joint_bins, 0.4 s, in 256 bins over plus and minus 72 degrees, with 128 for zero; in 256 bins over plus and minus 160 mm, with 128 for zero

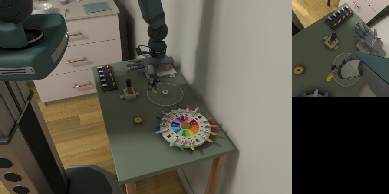R joints -24 58 105 16 -80, 460 148 891, 15 -58 -80, -19 78 -60, 0, tips 45 48 118, 20 48 122, 5 34 82. Torso joints 824. Base. Camera 393 -664 1517, 2 77 -64, 100 -4 -2

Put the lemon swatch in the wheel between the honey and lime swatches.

152 132 116 136 101 0 128 128 128 128 128 128 128 128 128 128 128 128 128
